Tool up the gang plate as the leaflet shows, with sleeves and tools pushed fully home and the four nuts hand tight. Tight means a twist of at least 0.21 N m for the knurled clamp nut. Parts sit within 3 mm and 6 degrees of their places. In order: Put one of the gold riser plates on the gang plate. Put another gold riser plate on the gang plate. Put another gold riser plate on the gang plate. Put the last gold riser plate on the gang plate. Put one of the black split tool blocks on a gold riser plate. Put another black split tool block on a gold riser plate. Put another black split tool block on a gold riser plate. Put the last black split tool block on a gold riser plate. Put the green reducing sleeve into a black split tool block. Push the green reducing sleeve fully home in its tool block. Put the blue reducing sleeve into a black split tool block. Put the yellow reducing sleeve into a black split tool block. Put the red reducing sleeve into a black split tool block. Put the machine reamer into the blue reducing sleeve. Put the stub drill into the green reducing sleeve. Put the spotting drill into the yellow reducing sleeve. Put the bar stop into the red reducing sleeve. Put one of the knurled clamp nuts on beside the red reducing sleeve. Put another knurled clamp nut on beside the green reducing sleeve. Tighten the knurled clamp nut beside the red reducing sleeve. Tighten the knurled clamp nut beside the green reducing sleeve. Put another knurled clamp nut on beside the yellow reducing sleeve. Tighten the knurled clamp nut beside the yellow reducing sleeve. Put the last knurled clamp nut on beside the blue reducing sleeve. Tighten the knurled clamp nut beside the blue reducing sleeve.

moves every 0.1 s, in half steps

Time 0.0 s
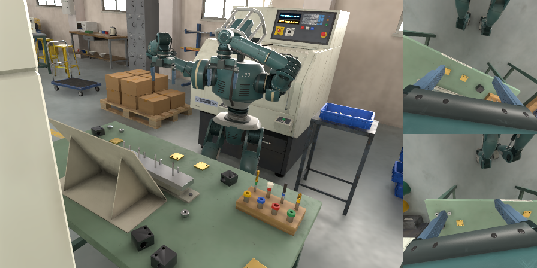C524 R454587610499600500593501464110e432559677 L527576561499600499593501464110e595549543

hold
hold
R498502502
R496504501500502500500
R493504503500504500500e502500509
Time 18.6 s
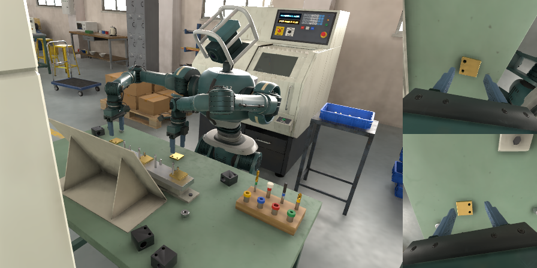C524 R402641559500600500456500410066e414584630 L480646531500600499551501586066e520568473

R465542548500532500500
R481528525502516500500
hold
hold
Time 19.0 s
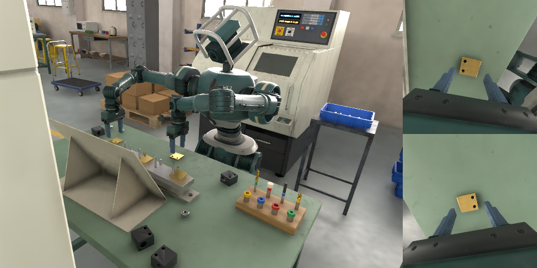C524 R398646564500600501447501415066e417584635 L480646531499600499551501586066e521568473

hold
hold
R501520504498500500500 L498520502
R504538511498502500500 L494538501502500500500
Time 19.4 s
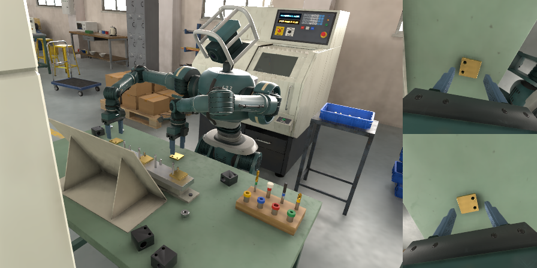C524 R399649564500600500447500415066e417584635 L479649531500600499551501586066e520569473

R504544509 L494542501
R502538502 L498536500
R500524500 L500522500
R500510500 L500510500
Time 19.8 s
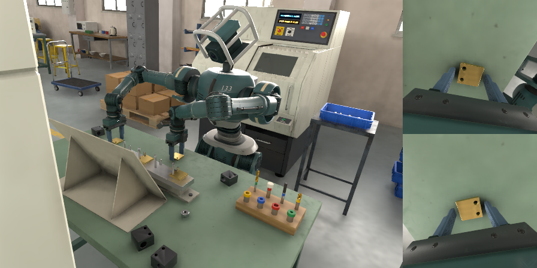C524 R399655565500600500446500416066e417585635 L479655531500600500551500586066e519573474

hold
hold
R500500500500500498471 L500500500500500500471
R500502500
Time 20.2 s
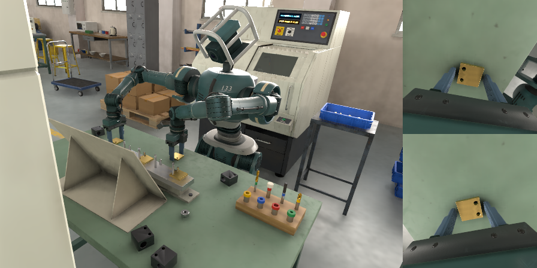C524 R399656565501600500446500416063e417585635 L479656531499600500551500586064e519573474

hold
L500502500
hold
hold
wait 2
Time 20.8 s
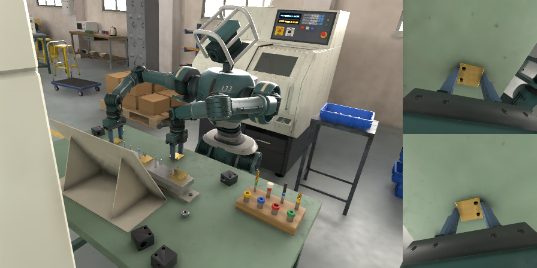C524 R399656565501600500446501416049e417585635 L479656531499600500551501586049e519573474

R503478496500504502500 L499478496500506500500
R506456489500512502500 L497450485500518500500
R519436465500534500500 L491426460500548500500
R534426439500558500500 L484416432500576500500
